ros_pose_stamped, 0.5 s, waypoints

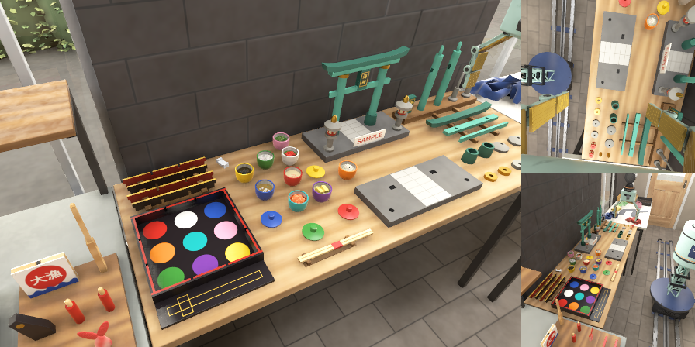R 32 -655 1040, 0 0 -100, 0 -100 0, 176. Base. Camera 890 -220 1468, -33 -68 -66, -91 42 1
pose: {position: {x: 0.0322, y: -0.6551, z: 1.0401}, orientation: {x: -1.000, y: 0.000, z: 0.000, w: 0.001}}
gripper: {position: 0.1759}
base: {forward: 0.0000, left: 0.0000, turn_left: 0.000}

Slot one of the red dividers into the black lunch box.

pose: {position: {x: 0.0323, y: -0.6548, z: 1.0410}, orientation: {x: -1.000, y: 0.000, z: 0.000, w: 0.000}}
gripper: {position: 0.1760}
base: {forward: 0.1477, left: 0.0018, turn_left: 0.001}
